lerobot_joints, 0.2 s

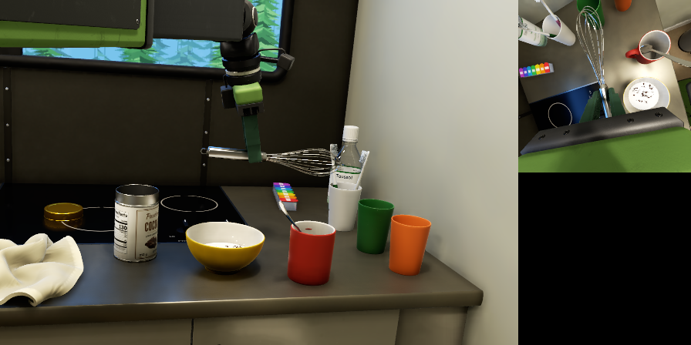R joints -63 368 -9 -76 -110, 509 832 197, 24 15 -96, -9 -98 -17, 20. Torso joints 843. Camera 227 -241 416, 26 94 -23, 97 -25 8
{"j1.pos": -63.3, "j2.pos": 368.3, "j3.pos": -8.6, "j4.pos": -76.2, "j5.pos": -109.5, "grip.pos": 18, "t1.pos": 843.5}

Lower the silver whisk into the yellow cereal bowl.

{"j1.pos": -63.4, "j2.pos": 356.0, "j3.pos": -1.9, "j4.pos": -79.7, "j5.pos": -105.3, "grip.pos": 0, "t1.pos": 843.3}
